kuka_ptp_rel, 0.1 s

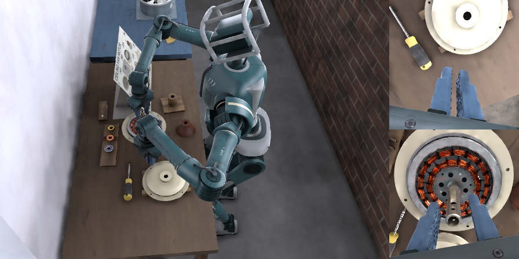R joints 103 9 -104 92 -76 78 -58, 418 33 167, -1 1 -100, -66 -75 -1, 36. L joints 135 78 -124 126 -77 93 -76, 338 327 230, 0 0 -100, -85 53 0, 8. Torso joints 350. Base. Camera 158 1118 1371, 1 -64 -76, -100 -6 3

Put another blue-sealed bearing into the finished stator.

R: PTP_REL {A1 1.45, A2 0.56, A3 1.32, A4 0.01, A5 1.42, A6 1.67, A7 -0.40}
L: PTP_REL {A1 -2.71, A2 -4.07, A3 -0.09, A4 -1.79, A5 -0.19, A6 -3.45, A7 1.25}
L: GRIP(9.0)
